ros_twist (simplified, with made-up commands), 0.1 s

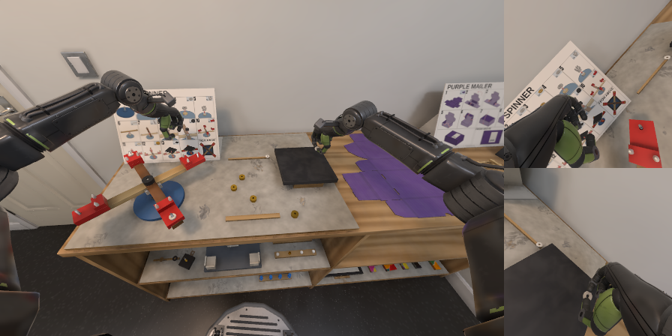R 656 -226 106, 0 1 -100, 97 25 0, 4, tips 18 32 107, 18 58 108, 7 43 69, -9 41 61, -21 40 55. L 618 308 180, 0 0 -100, -99 15 0, 15, tips 17 -25 107, 17 -68 108, 6 -43 74, -10 -40 66, -21 -39 59. Base. Head 3 44. Camera 107 4 518, 72 4 -69, 5 -100 0

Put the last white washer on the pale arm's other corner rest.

right_twist: {linear: {x: 0.000, y: 0.000, z: 0.000}, angular: {x: 0.00, y: 0.00, z: 0.00}}
right_gripper: {position: 0.001}
right_thumb: {thumb_x: 0.000, thumb_y: 0.000, thumb_z: 0.000}
right_index: {index_x: 0.000, index_y: 0.000, index_z: 0.000}
right_middle: {middle_x: 0.000, middle_y: 0.000, middle_z: 0.000}
right_ring: {ring_x: 0.000, ring_y: 0.000, ring_z: 0.000}
right_little: {little_x: 0.000, little_y: 0.000, little_z: 0.000}
left_twist: {linear: {x: 0.000, y: 0.000, z: 0.000}, angular: {x: 0.00, y: 0.00, z: 0.00}}
left_gripper: {position: 0.015}
left_thumb: {thumb_x: 0.000, thumb_y: 0.000, thumb_z: 0.000}
left_index: {index_x: 0.000, index_y: 0.000, index_z: 0.000}
left_middle: {middle_x: 0.000, middle_y: 0.000, middle_z: 0.000}
left_ring: {ring_x: 0.000, ring_y: 0.000, ring_z: 0.000}
left_little: {little_x: 0.000, little_y: 0.000, little_z: 0.000}
cmd_vel: {linear: {x: -0.004, y: -0.002}, angular: {z: -0.59}}
head: {pan: 0.00, tilt: 0.00}
